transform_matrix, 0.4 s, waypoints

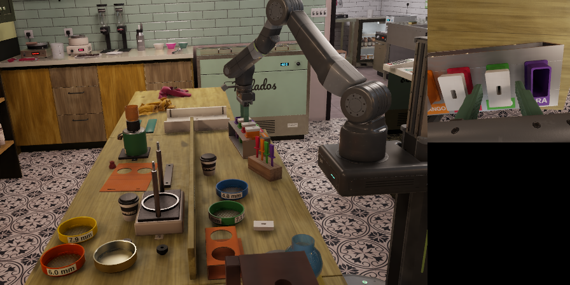R 387 -520 123, 0 0 -100, 12 -99 0, 49. Base. Camera 589 1260 657, -3 -94 -34, -100 5 -4
matrix: 0.992 0.123 0.000 0.387 0.123 -0.992 -0.001 -0.520 0.000 0.001 -1.000 0.123; gripper: 0.049
base: 0.000 0.000 0.000

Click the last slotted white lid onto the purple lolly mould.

matrix: 0.993 0.119 -0.001 0.392 0.119 -0.993 0.000 -0.492 -0.001 0.000 -1.000 0.149; gripper: 0.052
